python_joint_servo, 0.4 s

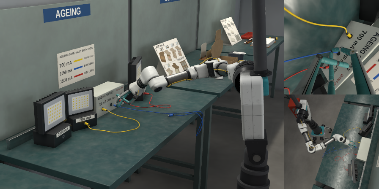R joints 77 67 -84 105 39 -59 68, 754 -440 45, 66 -17 -73, 71 -19 68, 34, tips 0 53 154, 8 3 199, -8 3 199. Torso joints 255. Base. Camera 127 1679 811, 22 -93 -30, -97 -23 1
arm.servo_j([1.351, 1.164, -1.464, 1.828, 0.684, -1.022, 1.192])
arm.gripper.move(0.034)
arm.move_thumb(0.000, 0.053, 0.154)
arm.move_index(0.008, 0.003, 0.199)
arm.move_middle(-0.008, 0.003, 0.199)
torso.move(0.255)
base.move(0.000, 0.000, 0.000)

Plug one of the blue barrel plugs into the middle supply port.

arm.servo_j([1.358, 1.149, -1.459, 1.785, 0.708, -1.013, 1.162])
arm.gripper.move(0.046)
arm.move_thumb(0.000, 0.052, 0.154)
arm.move_index(-0.017, -0.001, 0.189)
arm.move_middle(0.018, 0.000, 0.189)
